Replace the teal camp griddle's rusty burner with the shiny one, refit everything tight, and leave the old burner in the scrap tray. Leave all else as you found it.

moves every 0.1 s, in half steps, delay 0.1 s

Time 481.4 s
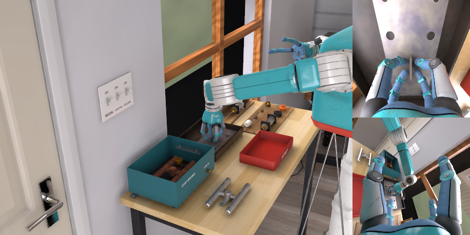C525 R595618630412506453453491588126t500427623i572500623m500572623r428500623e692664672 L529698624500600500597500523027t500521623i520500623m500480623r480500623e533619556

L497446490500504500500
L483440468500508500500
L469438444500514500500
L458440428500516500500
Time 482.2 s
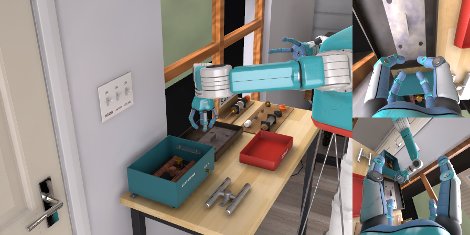C525 R595618630412506453453491588126t500427623i572500623m500572623r428500623e692664672 L516675603500600500600500505038t500526623i526500623m500474623r475500623e524603531

L449486410500520500500
L447494408500520500500
L449496410500520500500
L448498411500520500500
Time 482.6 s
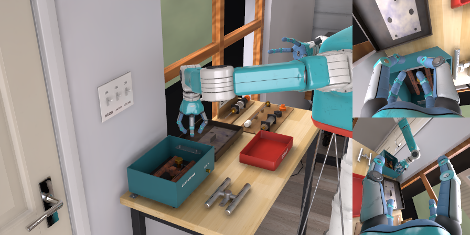C525 R595618630412506453453491588126t500427623i572500623m500572623r428500623e692664672 L505673583500600500599500490038t500526623i526500623m500474623r475500623e525600514

L446498410500518500500
L448500411500516500500
L453502417500514500500
L465508438500512500500
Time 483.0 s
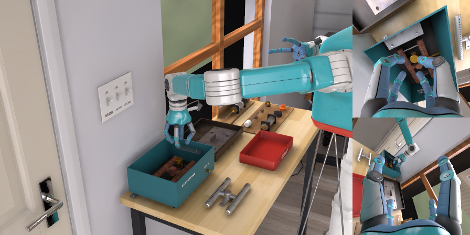C525 R595618630412506453453491588126t500427623i572500623m500572623r428500623e692664672 L493673564500600500597500477038t500526623i526500623m500474623r475500623e527598503

L478514462499508502500
L490512483
hold
L501500498500500500500
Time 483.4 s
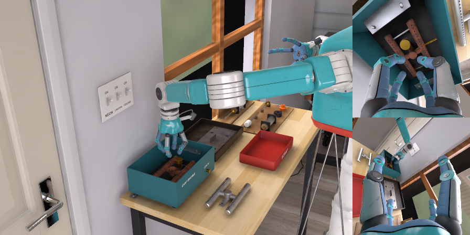C525 R595618630412506453453491588126t500427623i572500623m500572623r428500623e692664672 L489676557500600500596500472038t500526623i526500623m500474623r475500623e528598501

hold
hold
hold
L512508514500518500500e497500508
L522520528500536500500e496508517
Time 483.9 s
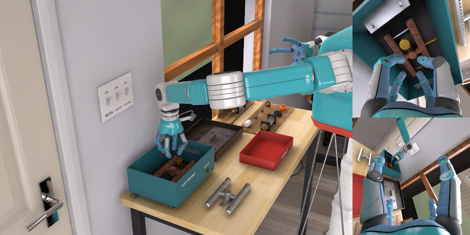C525 R595618630412506453453491588126t500427623i572500623m500572623r428500623e692664673 L489676557500600500596500471038t500526623i526500623m500474623r475500623e528599501

L526530536500550500500e495514521
L526534533500556500500e495522521
Re503500500 L519540521500550500500e497524518
L509538509500538500500t500496500i496500500m500504500r505500500
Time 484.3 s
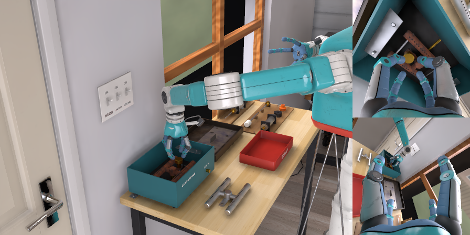C525 R595618630412506453453491588126t500427623i572500623m500572623r428500623e691664673 L495684564500600499578500437038t500526623i526500623m500474623r475500623e527603506

L503528502500522500500t500495500i495500500m500505500r506500500
L503522500t500495500i495500500m500505500
L500508500t500495500i495500500m500505500r506500500
Lt500495500i495500500m500505500r501500500
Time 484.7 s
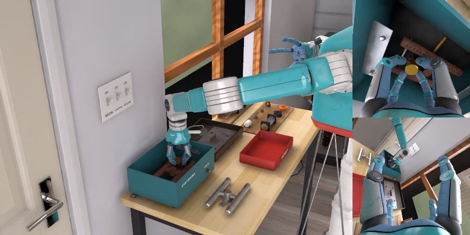C525 R595618630412506453453491588126t500427623i572500623m500572623r428500623e692664673 L495690565500600499568499427029t500521623i521500623m500479623r479500624e527606507

L501498498t500495500i495500500m500505500r501500499
Lt500500499i495500500m500501500
Lt500492497i490500496m500511495r513500495
Lt500477486i470500479m500532478r533500479
L501498498500492500500t500470480i463500469m500539468r540500469
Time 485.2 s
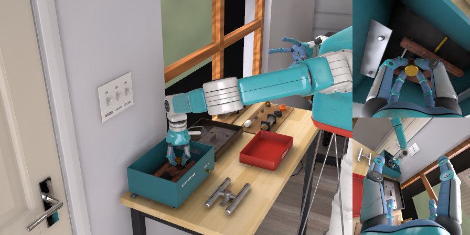C525 R595618630412506453453491588126t500427623i572500623m500572623r428500623e692664673 L495690565500600499569500427023t500518623i517500624m500481623r481500623e527606507

L500496500502452501500i463500469m500539469
L500496500502408501500t500472480i463500469m500539468r539500469
L500496500500388500500t500471479i463500468m500539467r539500468
L501496498500384500500i462500467r540500467
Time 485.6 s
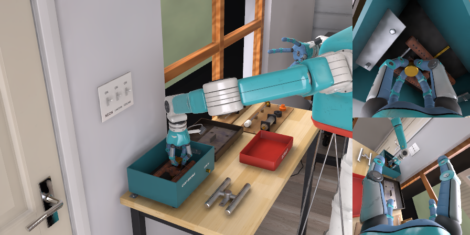C525 R595618630412506453453491588126t500427623i572500623m500572623r428500623e692664673 L495690565500600500594500465021t500516623i516500622m500482623r482500623e527606507

L501494498500382500500t500470478i461500466m500540465r540500466
L501494498500382500500t500470477i461500464m500541464r541500464
L501494498500382500500t500468475i459500461m500543460r542500461
L503494500500382500500t500466471i457500455m500545454r545500455
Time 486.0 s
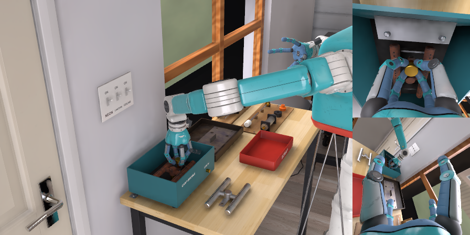C525 R595618630412506453453491588126t500427623i572500623m500572623r428500623e692664673 L495690565500600500587500550021t500516622i516500622m500482623r482500623e527607507

L503494500500384500500t500465470i457500453m500545452r545500453e499494502
L504494498499384502500
L504494498499382502500
L504494498500382500500
